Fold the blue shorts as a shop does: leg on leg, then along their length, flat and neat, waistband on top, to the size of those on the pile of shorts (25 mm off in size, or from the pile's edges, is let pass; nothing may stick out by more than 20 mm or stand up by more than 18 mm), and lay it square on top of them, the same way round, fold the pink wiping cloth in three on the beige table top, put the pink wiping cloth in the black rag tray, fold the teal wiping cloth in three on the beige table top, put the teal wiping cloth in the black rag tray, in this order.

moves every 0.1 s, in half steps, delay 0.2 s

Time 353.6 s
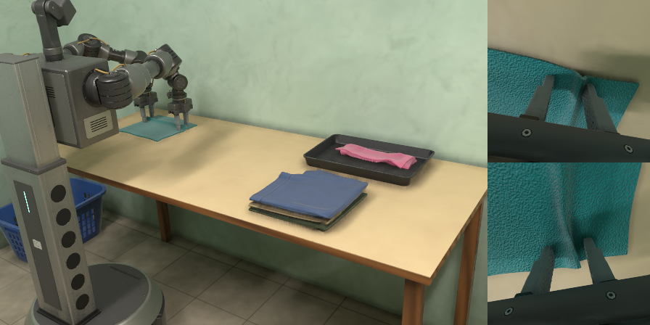C523 R423698820500600500563500578039e423608761 L378699857500600500563500578038e328604830

L499510502
hold
R500508500498500499500
R500508500498500499490 L501508503500500500490
L501508503500500500490
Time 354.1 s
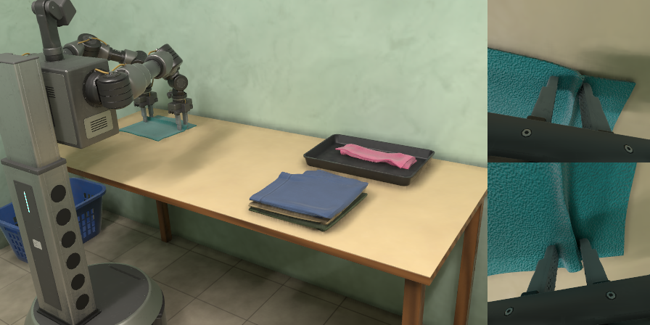C523 R423698820500600500563500578029e423607761 L378699857500600500563500578028e328603830

L500510500500500500490
hold
R502508501500500500490 L500508500498502499490
R502508501500500500490
R502508501500500500492 L499510502499500502493
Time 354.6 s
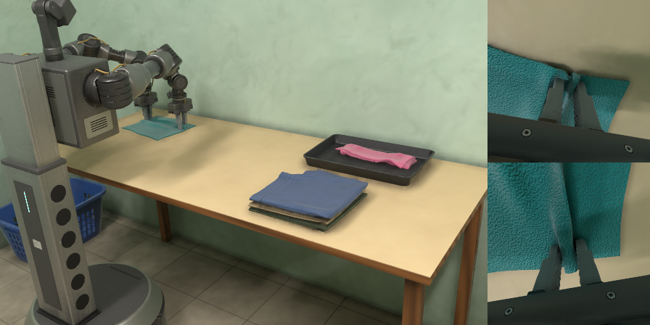C523 R423698820500600500563500578015e423607761 L378699857500600500563500578014e328603831

R502508501500500500492 L499508502499500502493
R502510501500500500493 L499510502500500500494
R502508501498500499493 L499510502500500500494
R502508501498500499494
hold
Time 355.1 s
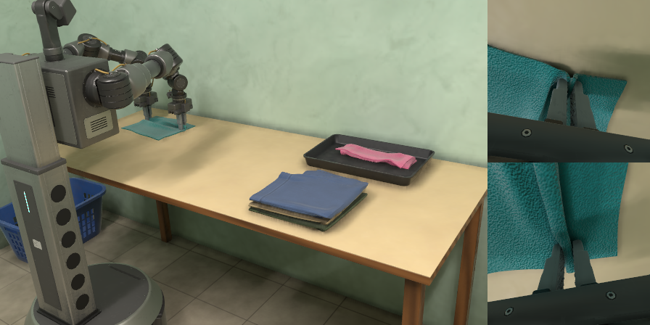C523 R423698820500600500563500578013e423607761 L378699857501600500563500578006e328603831

hold
hold
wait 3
R502500501499500502506 L499500502
R500492500500500500490 L499492502
R498484499500500500493 L497484501502500501500
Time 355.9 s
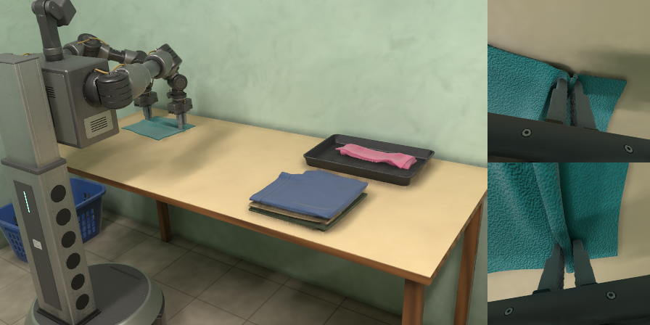C523 R423698820500600500563500578014e423607761 L378698857500600500563500578006e328603830

R497476497503500499493 L498474499503502499500
R497472492503502497500 L496470498503502497500
R495472491503502497495 L494468498505502498500
R493472491504502495495 L493468495506500496500
R491472490507500494500 L492468493507502494500
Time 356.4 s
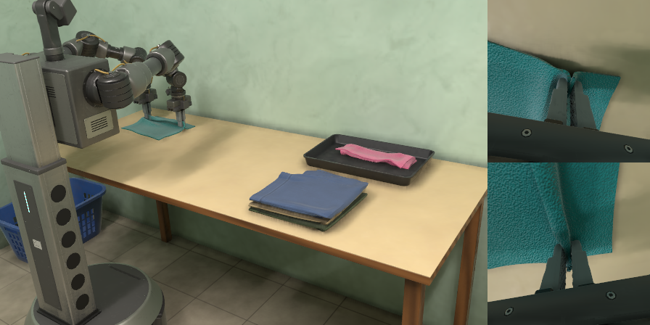C523 R423693820501600502563498577006e427602760 L377693857501600501564498577006e325599831

R489472485509502493500 L489466491509502493500
R485474483510502491500 L487468488512502492500
R484478481510502491500 L486474488512502492500
R482482480511502489500 L484484487510502491500
R482484480511502489500 L483490484511502489500
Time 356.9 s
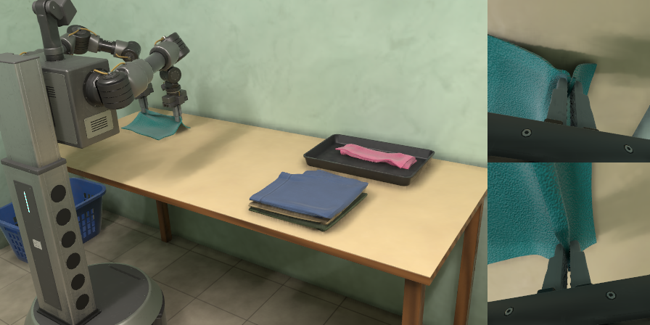C523 R420687817507599509564489576006e433594756 L375685854507599509564489576006e315592834

R479486476511502489500 L483492482513502490500
R478488474513502490500 L481494479513502490500
R478492474513502490500 L481496479511502489500
R478496474511502489500 L481498479511502489500e461494506
R478500476509502489500 L480502481511502489500e464494504
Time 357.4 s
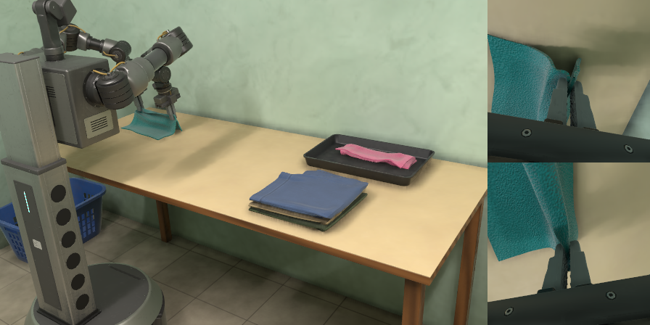C523 R414683811516597519564475573006e436589753 L371683850516597518564476573006e303591837

R478504476511502489500 L480504481513502490500
R479506476510502491500 L480508481510502491500
R481510477510502491500 L482510480509502493500
R484510481507502492500 L483512482509502493500
R486510486505502493500 L486510486507502494500
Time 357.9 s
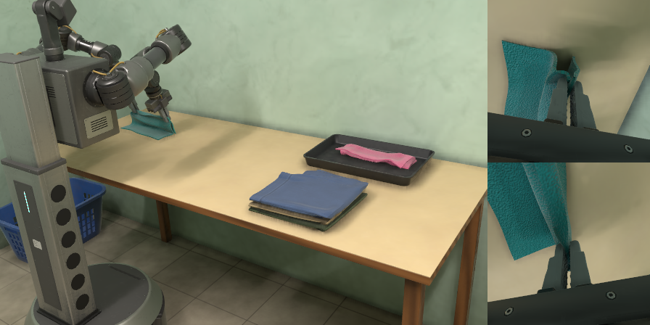C523 R409683805524593528562463569006e433588755 L366683845525593527563464569006e296591838

R489508489504502495500 L489508489504500495500
hold
R500502496
L500500500
hold
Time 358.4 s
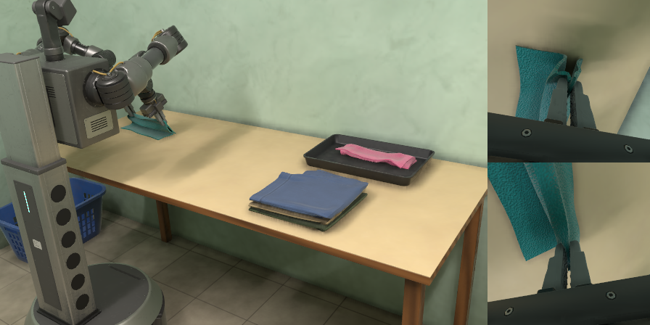C523 R406685802528591531562458566006e431589756 L364685842528591531561458567006e293593838

hold
R498494499498500499508 L498492499
R497486497498500499490 L497486497
R494476493497500501500 L496476494499500502500
R492470493 L495472491498500504500
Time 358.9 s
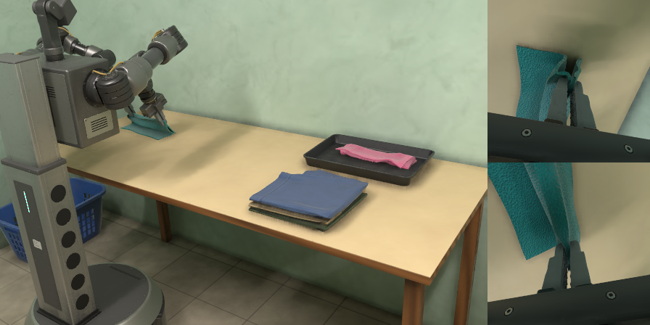C523 R406684802528591530562459567009e430589756 L363684842528591530562458567006e293592838

R494468493497500503500 L495468491498500504500
R494468493495500502500e496460490 L495468491498500504500
R496466494494500504500e490450487 L496466494496500505500
R495466496494500504500e492456488 L495466496493500506500
R495466496493500506500 L497466497493500506500
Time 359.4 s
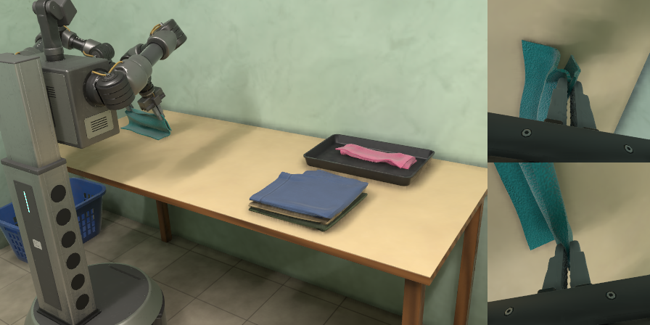C523 R405677800526593527563462568006e429580754 L362677840525592528563462568006e292586837

R497466497493500508500 L497466497495500507500
R499468497493500508500 L499468497495500507500
R498472499493500506500 L499472497493500506500
R496478498494500504500 L498478499493500506500
R498484499496500505500 L498484499496500505500
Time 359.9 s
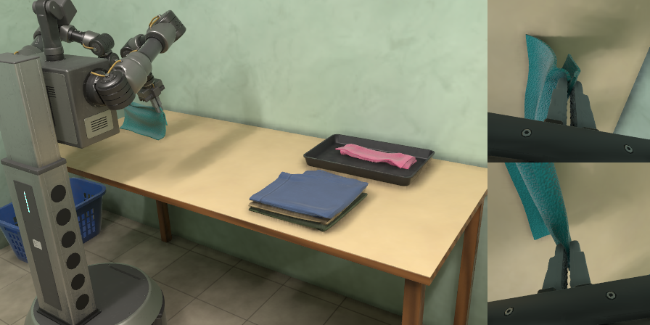C523 R404668800521595522564470570006e431574751 L362668839521595523565469570006e292580835

R500492500 L500490500
L500496500499500502500
hold
hold
hold
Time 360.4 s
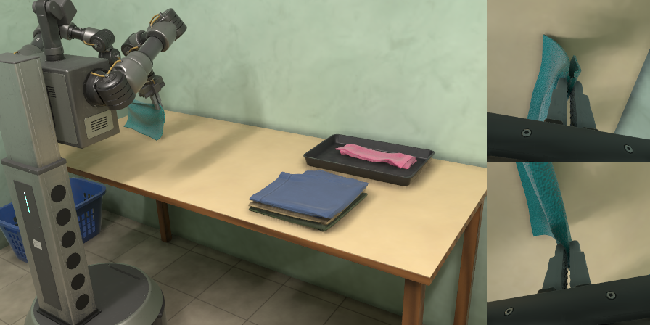C523 R403666800519596520565472571006e432573750 L361666839519596521565472570006e293578834

hold
hold
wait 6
R505500504497500501509 L505502504
R510504508497500501506 L509504510497500501500
R516508513497502501500 L514508514497500503500e513500499
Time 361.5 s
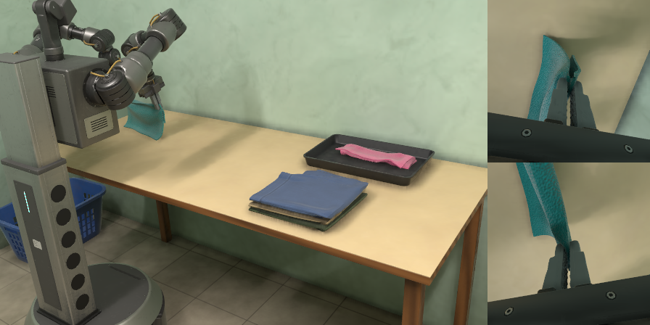C523 R403666800519596520565472571006e432573750 L361666839519596521565472570006e293578834

R519510517497500503490 L517510518497500503500
R522512520496500505500 L519512521496500505500
R523514522496500505500 L521516524494500504500
R523516522496500505500 L521518522493500506500
R521518522494500504500 L521518524493500506500
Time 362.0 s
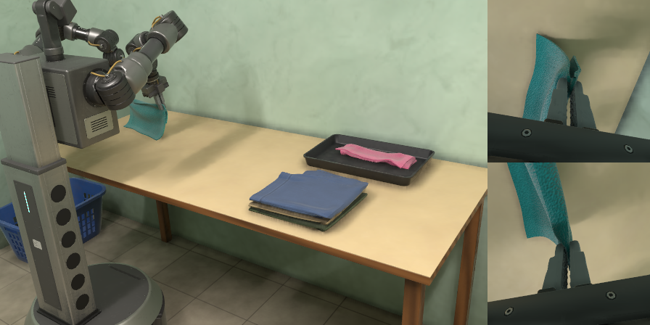C523 R408669804516597517566476571006e433577750 L365669843516597518566476571006e298580834

R521520522493500506500 L519518521493500506500
R519522521493500506500 L518522520493500506500
R519522521493500506500 L518524520495500507500
R518524518493500508500 L518524520494500508500
R518524518493500508500 L518524520493500508500
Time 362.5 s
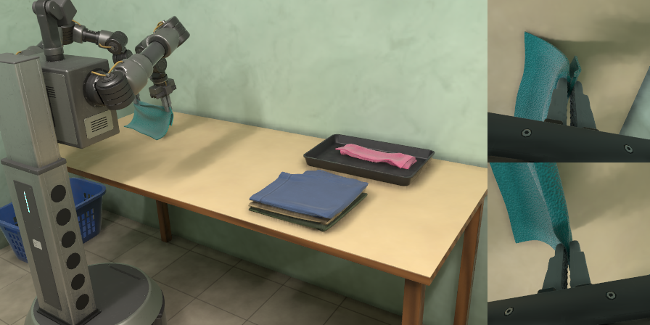C523 R413674810512599512567483573006e433582753 L370674849512599512567483572006e307584834

R520524519493502506500 L518522518493500506500
R518522518493500506500 L518522518493500506500
R517520518493500506500 L517518518495500507500
R514516514494500504500 L515518517495500507500
R513514512496500505500 L513514512496500505500
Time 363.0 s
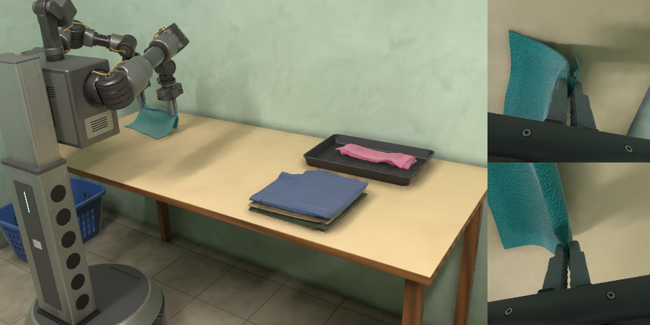C523 R418680815506600506568492573006e431589756 L375680854506600506568492573006e317589833

R511512509497500503500 L511512509497500503500
R508510506497500503500 L508508507
R505504504 L504504506499500502500
hold
L498500499
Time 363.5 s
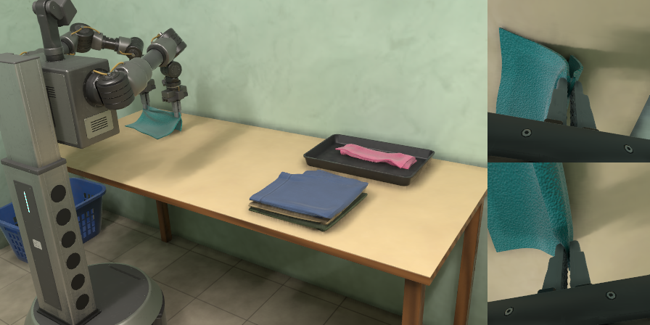C523 R421683817503600502568497573006e429593758 L378683857503600503568496573006e323592831

hold
hold
hold
R497500497503502497509 L498498499503500497500
R494498493507502492506 L494496498507502492500
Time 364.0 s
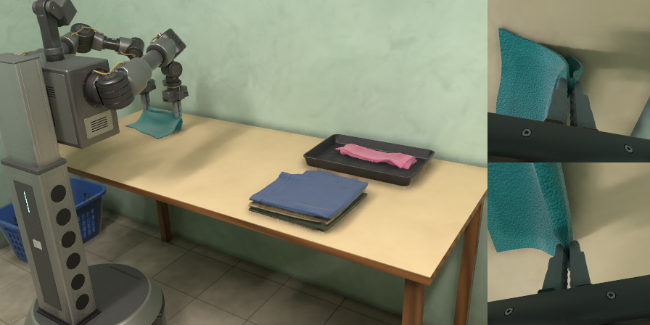C523 R421683817503600502568497573006e428593758 L378683857503600503568496573006e323592831

R489494491513502488500 L491492496513502488500
R485492489517502485490 L487492495517502485500
R481492488518502482500 L486492492518504483500e439488516
R483494489518504482500 L486494492518504483500e438488514
R481496488518504482500 L484496491518504482500e441492512
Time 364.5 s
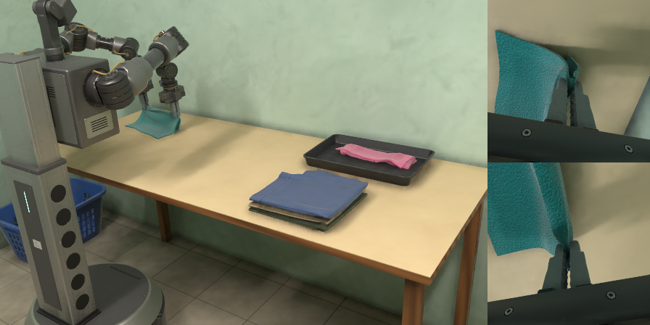C523 R418682815513598513568482571006e432589755 L376682856513598514568481571006e311590835

R482498486518502482500 L484498491518502482500
R481500483518502482500 L485500489518502483500
R481500483518502483500 L486500488516502483500
R483502484515504485500 L486502488515504485500
R483504484513504484500 L486504488515504485500
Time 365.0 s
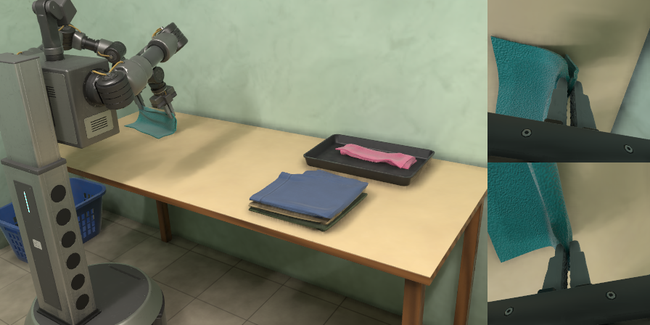C523 R413681812527593527566462565006e430586756 L372681854526593527566462565006e298590837

R483506484513504484500 L485506489514502486500
R483506484512502486500 L486506488512502486500
R483508484512502487500 L486508488512502487500
R485508485509502489500 L487510488511502489500
R486510488508502490500 L487510490508502490500
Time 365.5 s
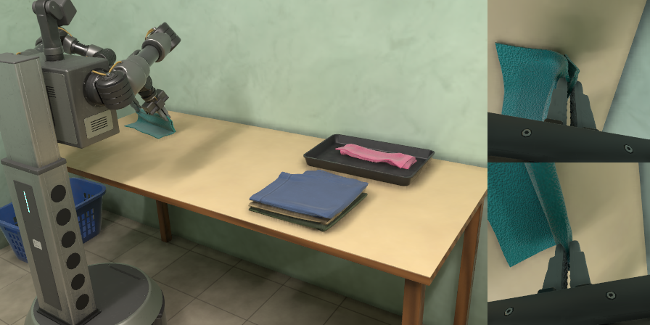C523 R409683808539585537562447558005e422587759 L369683851539585537561447558006e289594839

R489508489507500492500 L489508491507502492500
R491508490505500493500 L492508493
R494506493504500495500 L494506493503500497500
hold
R499502497
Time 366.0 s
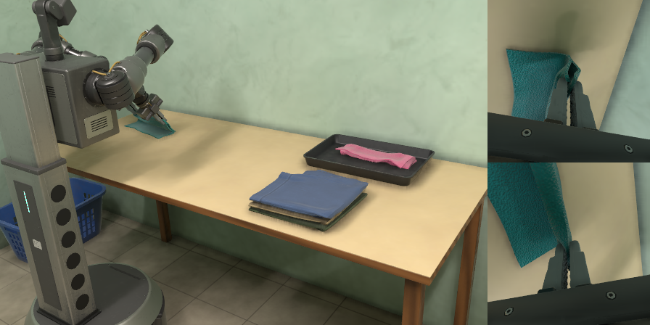C523 R406685806545579541558439554006e415589761 L366685848544580541559440554006e284598839

hold
hold
L500500500
R499502497501502498508 L498502499503500499500
R495506496 L495506496503500497500
R490510494503500497490 L492510493504500495500
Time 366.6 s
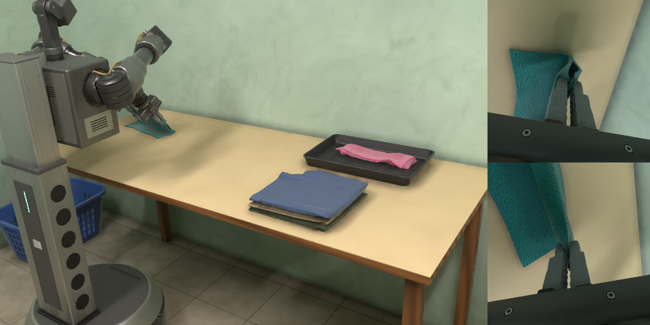C523 R405685805545579542558438553006e415590761 L366685848545579542558439554006e284599839

R489512491506498496500 L489514491505500493500
R487516490504498495500 L487518488505500493500
R489518491504500495500 L487518490504500495500e487516501
R489518491 L487518490503498497500e491516501
R491520490503500497500 L490518492503498497500e491520501
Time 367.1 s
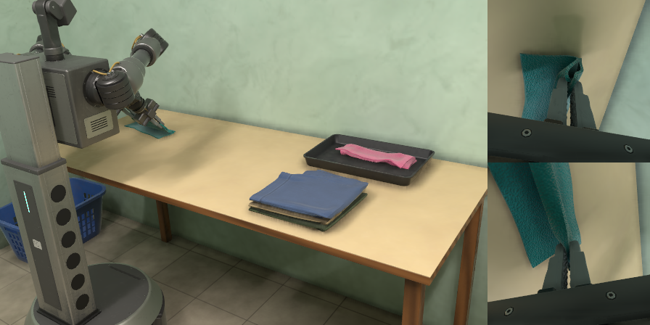C523 R403689803548576545555435552006e410593763 L363689846548576544555435552006e280603840

R492518493 L493520491503500497500e491522501
R492518494 L493518491e489522500
R493514495501500498500 L494514493e493516501
R497512497 L495512496
R497508497 L499508497
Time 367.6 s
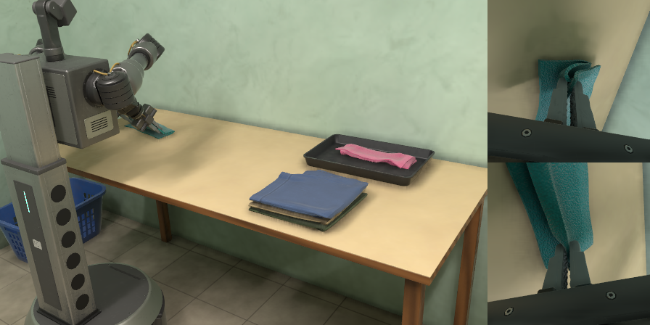C523 R400693802549574546554433551006e406598764 L361694844549574546554433551006e278608840

hold
hold
hold
R500500500497500501510 L498500499499500502504
R499500497497500503509 L496500498497498503508
R497498497495500507500 L497498497496498505500
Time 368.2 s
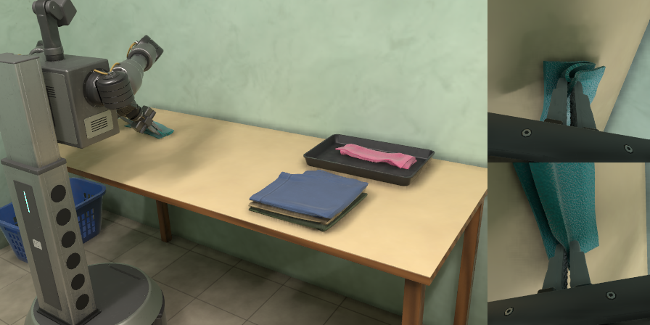C523 R400694801549574546554433551006e405598765 L361695843549574546554433551006e278609840

R495498496493500508506 L496498494493500506505
R497498497493500508500 L496498494493500508500
R496498494492500510506 L495500496492500510503
R494500493491500511500 L495500496491500511500
R494500493489500511500 L494500493488500513500
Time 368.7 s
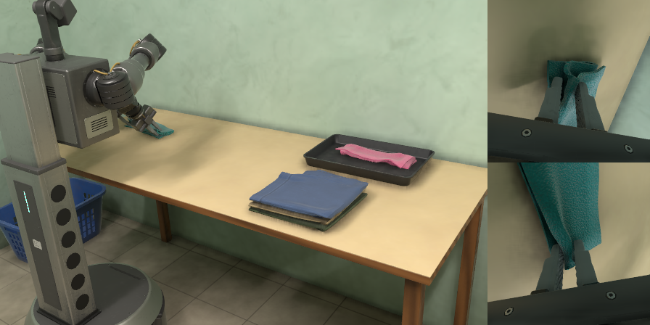C523 R399694800545579542558439554021e410597764 L360694842545579542557438554022e281605840

R494500493488500513500 L492500493488500513500
R494500493488500514504 L492500493488500514504
R492500493485500515500 L490500492487500516500
R490500492485500515500 L492500493484500517500
R490500492484500517500 L492500493484500517500
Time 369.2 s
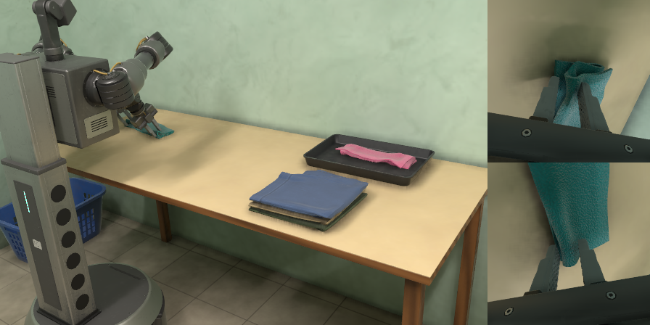C523 R397694799535587533564451560025e417595762 L358694841536587534563451560026e286600840

R490502492484500517500 L490502492484498517500
R492502493483500519500 L492500493484500517500
R493502491483500519503 L493502491482500517500e530482495
R493502491484500517500 L493502491482500517500e530482495
R490502492485498515500 L492502493484500517503e528490496
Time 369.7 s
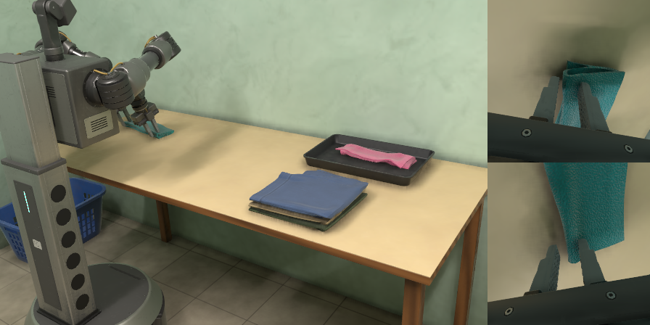C523 R395695797522595520570470565025e426595759 L356695839522595521569469566026e291595839

R493500495486500514500 L493500495488500514500
R495500496489500511500 L495500496491500511500
hold
hold
hold
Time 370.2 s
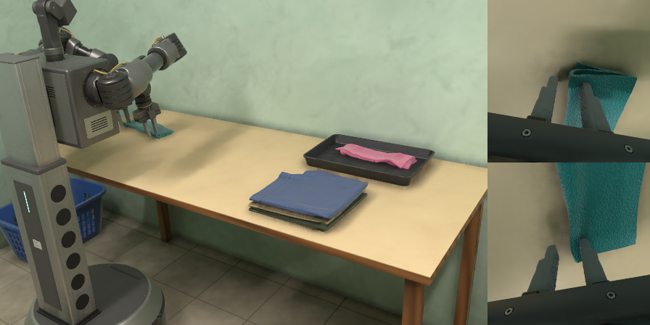C523 R394695795510599509572486568028e430597758 L354695837511599510572485568029e296594838

hold
hold
R500496500499500502500 L500496500497500501500
R501492498 L500492500497502501500
R500486500498502504500 L500486500497502503500
R500482500497504503500 L501482498497504503500
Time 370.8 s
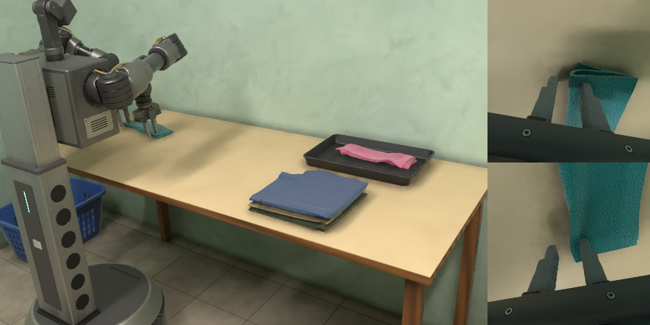C523 R394694795509599509572487568028e430596758 L354694837510599509572486568029e296593838

R500478500496506505500 L501478498496506505500
R501476498496506505500 L500476500496506505500
R501476498498506504500 L500476500496506505500
R500478500498508504503 L500478500498508506500
R500480500498508504500 L500480500498510504500
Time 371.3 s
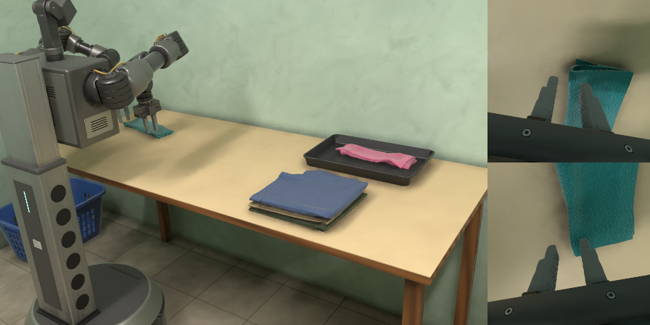C523 R394689795506600506575491566028e432593756 L354690837507600506575491566029e297590837

R500482500497510503500 L500480500499510502503
R500482500499510502500 L500482500499510502500
R499484502499512502500 L500484500499512502500
R502484501499512502500 L502484501499514502500
R504484502499514502500 L502482501499514502500
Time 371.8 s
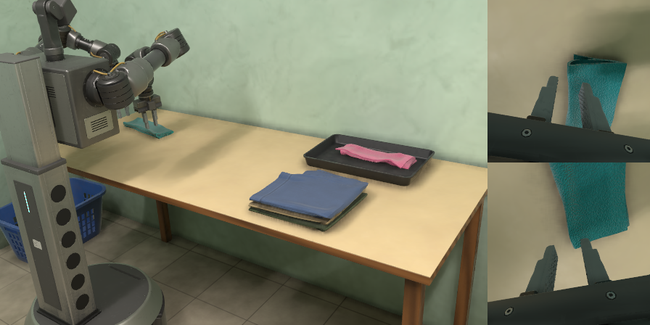C523 R393685795504600505580494559031e433591755 L354685837505600504580494559029e297586836

R504482502500514500500e500482496 L503482503499514502500
R503482503500516500503e497480497 L503484503500516500500
R503484503499518502500e497482497 L503484503500518500500
R503484503499520502500e502490496 L503484503499520502503
R505484504499520502500 L505484504499520502500
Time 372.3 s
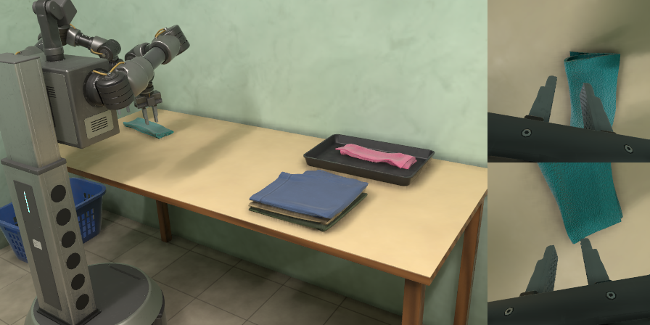C523 R394680796504600503588495547033e433587755 L355680838505600503588495547032e297583836

R505484504499520502500 L507484503499522502500
R507486505500522500500 L507484503500522500500
R507486505500524500503e499486497 L507486505500524500500e507482492
R507486505499526502500e500486496 L506486507500524500500
R507486505499526502500e502490496 L506486507499526502504
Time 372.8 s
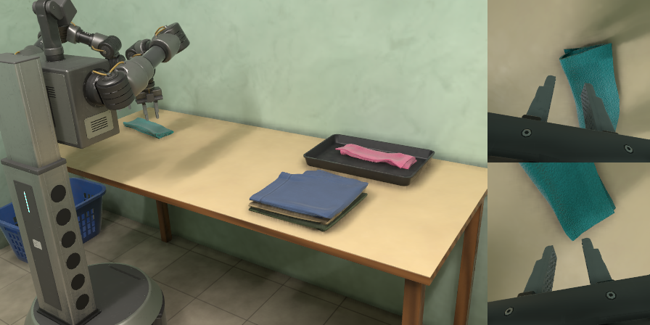C523 R395677797503600503595496532037e433586754 L356677839504600502595496531035e299580834

R508486507502526501500e497486497 L508486506499528502500
R508486507500528500503e493476495 L508486506502528501506
R508486507499530502500 L508486506502528501500
R508486507499532502500 L506488507499530502500
R508490507499532502500 L510488508499532502500
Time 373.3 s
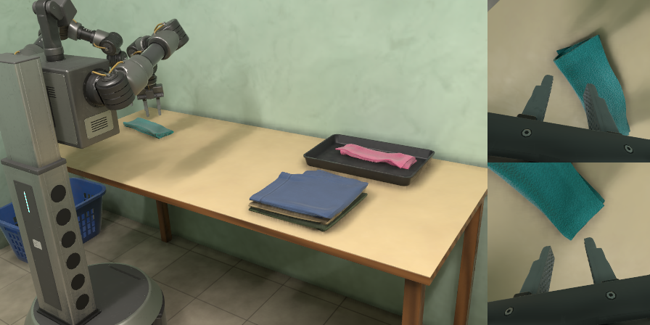C523 R397673799503600502600497508040e432581753 L358673840503600501600497508041e301576833

R511490509500532500504 L511488509500532500503e510498497
R511490509500532500500 L511488509500534500500e510498497
R509488510500534500500e496492498 L508490507500534500500
R510490508499536502500e496490498 L510490508501536503500
R510490508499538502504e496488498 L511492509501536503504e515498495
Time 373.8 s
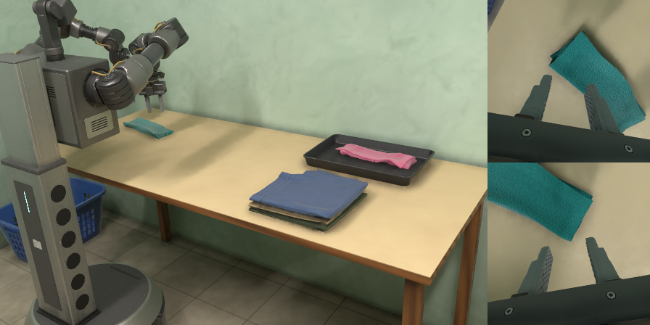C523 R400670801502600501598499480044e432581753 L361670843502600500598498479044e303575832

R511492509499538502500e498496499 L514492508499538502500e514500497
R511494511500538500500 L511494509500538500500e512500496
R510494513500538500500e498496499 L511492511500538500500e512502498
R509494510500536500503e494490498 L510494508500534500503e510508502
R510494508500532500500e496490498 L510494506499532502500e513506499
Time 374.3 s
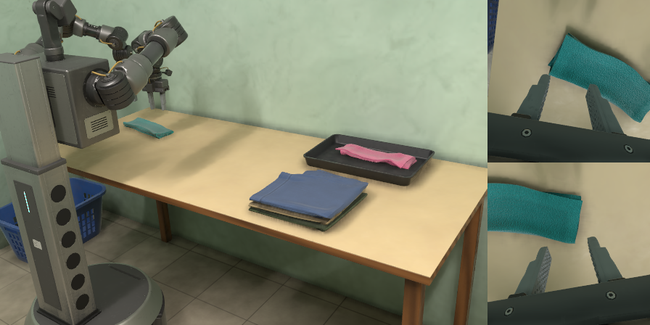C523 R402668804501600500586499449048e432580753 L363668845501600500586499449048e307575831

R508496506500526500500 L508498506501528503500
R507498505499522502500 L508498506502522501500
R505498504499518502500 L505498504500516500500
L501498503500510500500
hold
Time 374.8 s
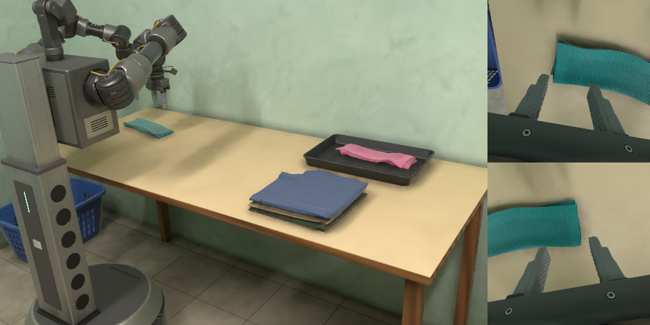C523 R404667805500600500571500429051e431580753 L366667847500600500571500429051e310575830

R500500500
hold
hold
R490506503500502500500 L497506497500500500508
R480512507502504501503 L490512494500500500523
R468520510 L481520492
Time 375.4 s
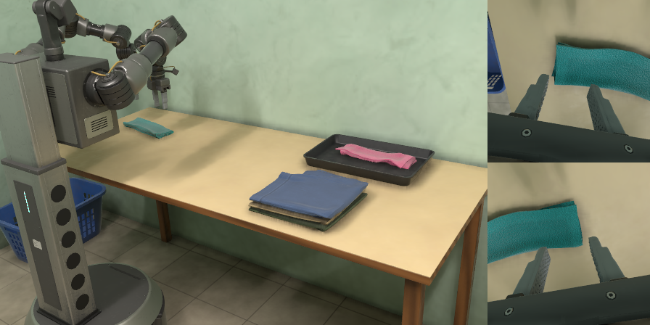C523 R405667806500600500569500428051e431580753 L366667847500600500568500427051e310575830

R462526515501504498504 L478524491500498500533
R457530515501506498500 L477530488
R455534516500506500500 L477534488500500500515
R460534514500506500500 L478534491
R465534512 L481534492500500500506
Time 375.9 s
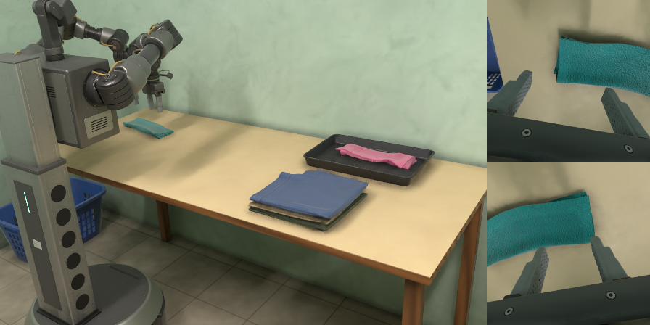C523 R396673809500600500566500425055e424586758 L361673845500600499569500428097e306579833

R470534509 L483534493
R475534507502502501500 L486534492e486536514
R482534506 L489534495e486538514
R488534504 L493534497
R492532503 L494532498
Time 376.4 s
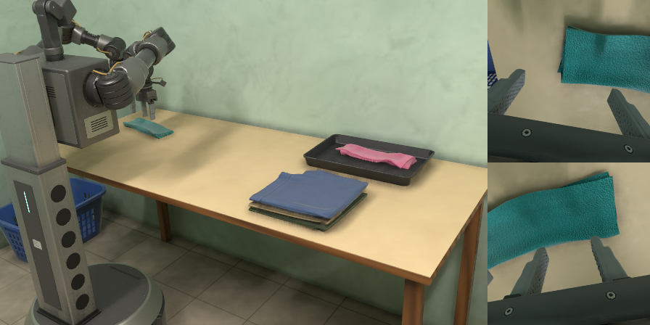C523 R388682811500600500564500423055e417593761 L356682843500600499569500427107e302586836

R494532500 L496532498
R496530500 L496530498
R496528500 L498526499
R496524500 L498524499
R498520499 L498520499
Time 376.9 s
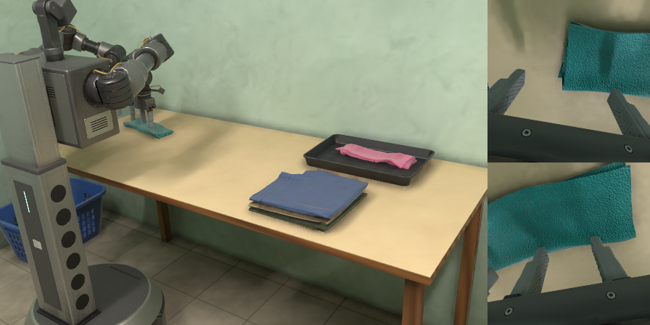C523 R386690812500600501564500423055e416599763 L355690842500600499569500427107e302591837

R500516500 L500516500
R500512500 L500512500
R500506500
hold
L501500498
